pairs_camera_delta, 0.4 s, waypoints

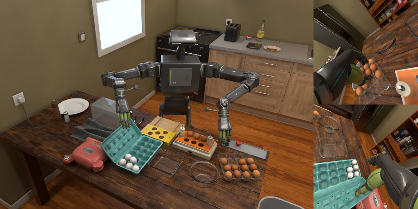R -182 96 1489, 0 86 52, 29 49 -82, 96, tips 15 -12 123, 21 106 124, 4 106 125, -13 107 122, -28 104 102. L 395 215 1510, 8 95 32, 16 -33 93, 43, tips 15 -18 124, 24 -76 125, 7 -76 126, -10 -40 66, -21 -39 60. Base. Camera 1910, 1 -86 -52

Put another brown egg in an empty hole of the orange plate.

R: position x=+0 y=+0 z=+0 | L: position x=+18 y=+60 z=+0 rotation rx=-2.5 ry=-12.7 rz=-6.5 grip=-1 thumb thumb_x=+0 thumb_y=+0 thumb_z=+0 middle middle_x=+0 middle_y=+0 middle_z=+0 ring ring_x=+0 ring_y=+0 ring_z=+0 little little_x=+1 little_y=+0 little_z=-1 | base forward=+0 left=+0 turn_left=+0.0
